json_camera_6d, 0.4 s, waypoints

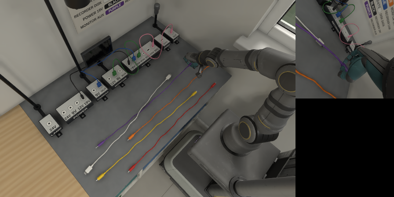R 215 -173 956, 13 28 95, -68 -68 29, 2, tips 15 27 90, 16 48 92, 5 38 54. Base. Camera 1655, 5 -44 -90
{"arm": {"position": [0.215, -0.173, 0.956], "rotation": [-0.725, 0.680, -0.104, -0.676, -0.676, 0.293], "gripper": 0.002, "thumb": [0.015, 0.027, 0.090], "index": [0.016, 0.048, 0.092], "middle": [0.005, 0.038, 0.054]}, "base": [0.000, 0.000, 0.000]}

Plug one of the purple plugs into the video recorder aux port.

{"arm": {"position": [0.188, -0.201, 0.921], "rotation": [-0.807, 0.563, -0.180, -0.590, -0.752, 0.292], "gripper": 0.000, "thumb": [0.018, 0.050, 0.076], "index": [0.020, 0.026, 0.075], "middle": [0.005, 0.038, 0.054]}, "base": [0.000, -0.001, 0.000]}
